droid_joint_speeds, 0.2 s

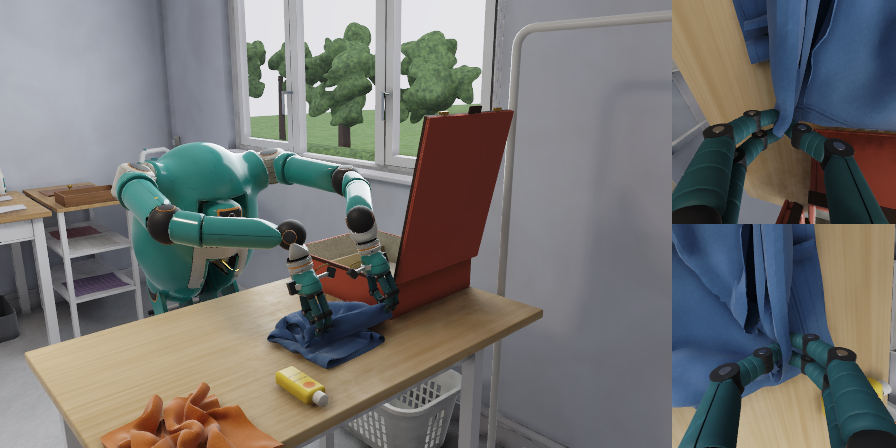R joints 97 34 -69 62 -105 71 -123, 668 -54 56, 26 13 -96, 96 -15 24, 0, tips 0 -8 144, 12 9 147, -12 8 146. L joints 104 36 -82 55 -103 74 -143, 694 147 64, 27 14 -95, -96 16 -25, 0, tips 0 5 144, 12 -12 144, -12 -8 147. Torso joints 426. Base. Camera 1625 -822 624, -73 63 -25, 65 76 -1

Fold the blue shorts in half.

[0.00, -0.09, 0.00, -0.21, 0.01, -0.05, -0.12, 1.00, 0.000, 0.000, 0.000, 0.000, 0.000, 0.000, 0.000, 0.000, 0.000, -0.01, -0.10, -0.03, -0.16, -0.05, -0.04, 0.00, 1.00, 0.000, 0.000, 0.000, 0.000, 0.000, 0.000, 0.000, 0.000, 0.000, 0.000, 0.000, 0.000, 0.00]
